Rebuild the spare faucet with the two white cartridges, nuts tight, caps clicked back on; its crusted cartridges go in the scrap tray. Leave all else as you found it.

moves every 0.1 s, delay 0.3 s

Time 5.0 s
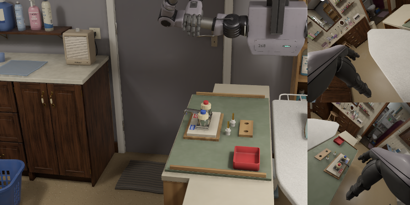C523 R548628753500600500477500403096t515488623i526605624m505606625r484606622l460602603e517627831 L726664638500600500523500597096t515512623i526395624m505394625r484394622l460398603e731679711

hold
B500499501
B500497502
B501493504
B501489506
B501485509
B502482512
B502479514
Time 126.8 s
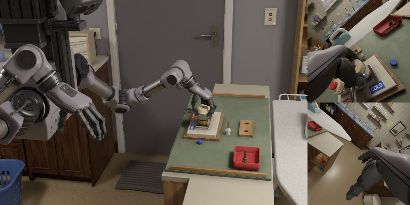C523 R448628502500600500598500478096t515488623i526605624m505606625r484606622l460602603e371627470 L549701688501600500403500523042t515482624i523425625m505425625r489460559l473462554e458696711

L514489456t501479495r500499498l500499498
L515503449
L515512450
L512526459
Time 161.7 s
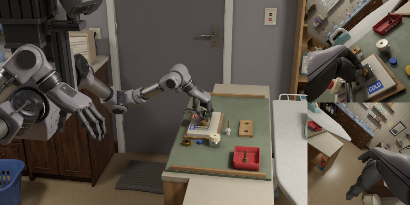C523 R448628502500600500598500478096t515488623i526605624m505606625r484606622l460602603e371627470 L548708688505600499403505523000t515455620i521446624m505440625r488457556l472460551e452698713

L501493501
L501493501
L501494501t505472484i499517492m500522488
L501494501501500499500
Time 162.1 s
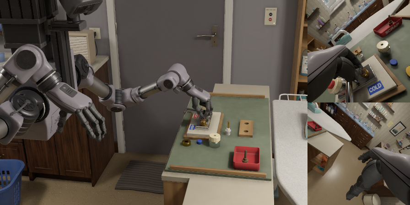C523 R448628502500600500598500478096t515488623i526605624m505606625r484606622l460602603e371627470 L548708688506600498403507523000t515455620i521447624m505440626r488457556l472460551e451697714

Lm500523487
Li499518492m500523487
Lt505472484
L501495501t505471483
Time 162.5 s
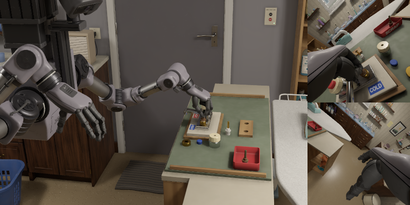C523 R448628502500600500598500478096t515488623i526605624m505606625r484606622l460602603e371627470 L548707688507600499403507523000t515454620i521447624m505441626r488457556l472460551e451697714

L500494501
L500493501t505470482i498519491m500523486
L500493501
L501493501
L500495501
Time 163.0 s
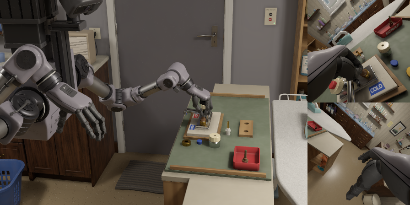C523 R448628502500600500598500478096t515488623i526605624m505606625r484606622l460602603e371627470 L548706688507600499403507523000t515454621i521447625m505442627r488457556l472460551e451697715

L500496500
L500497500
hold
hold
